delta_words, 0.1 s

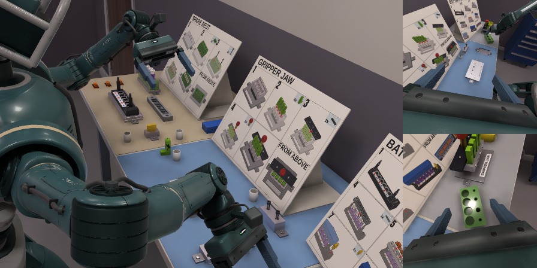R 123 612 594, 50 78 -38, -61 0 -79, 90. L -67 429 1144, 52 52 -68, -82 9 -56, 110. Base. Camera 692, 1 46 89, 100 -3 0

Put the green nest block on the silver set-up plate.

R right 2 down 6 near 2 tipaway 0 L right 0
